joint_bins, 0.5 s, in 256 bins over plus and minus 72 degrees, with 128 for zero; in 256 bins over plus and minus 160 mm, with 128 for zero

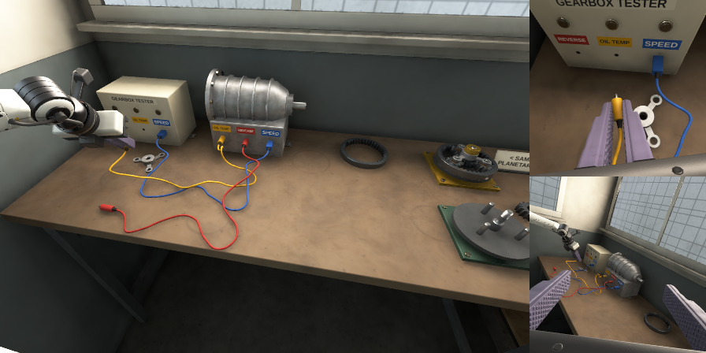R joints 0 50 62 117 -46 90 -34, 316 -335 1205, 50 86 -7, 86 -49 14, 128. L joints 114 82 -122 97 -116 52 49, 557 552 922, 60 24 -77, 38 -93 1, 13. Torso joints 320. Base. Head 18 42. Camera 149 25 1296, 71 22 -67, 30 -95 0

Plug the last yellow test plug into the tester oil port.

128 128 128 128 128 128 128 255 120 120 130 98 168 108 70 0 128 128 128 128 128 128
